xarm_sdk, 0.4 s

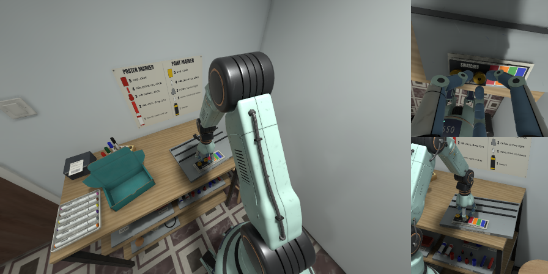R 402 -142 68, -1 -1 -100, -44 -90 1, 29, tips 0 -23 147, 19 12 147, -20 11 146. Base. Camera 36 159 713, 55 -45 -70, -63 -78 0
arm.set_servo_cartesian([402.1, -142.2, 67.8, 179.5, 0.2, -26.0])
arm.set_gripper_position(175)
arm.move_thumb(0.0, -22.8, 146.7)
arm.move_index(19.3, 11.6, 146.6)
arm.move_middle(-19.5, 11.5, 146.2)
base.move(0.0, 0.0, 0.0)

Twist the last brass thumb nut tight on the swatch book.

arm.set_servo_cartesian([402.1, -141.8, 68.2, 180.0, 0.3, 29.0])
arm.move_thumb(0.0, -22.9, 146.6)
arm.move_index(19.3, 11.7, 146.5)
arm.move_middle(-19.8, 11.5, 146.2)
